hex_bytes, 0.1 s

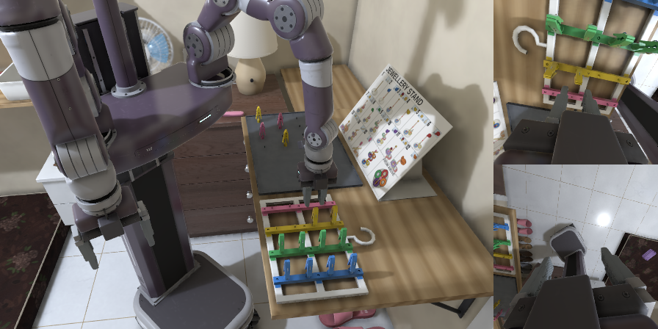R -252 531 410, 0 100 0, -88 0 -47, 94. L 163 700 692, 1 100 -1, -99 1 -12, 30. Base. Camera 802, -2 63 77, 100 3 0

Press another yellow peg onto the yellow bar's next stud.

7FC8027FF8008008000007047E77F180280171FADE800800800
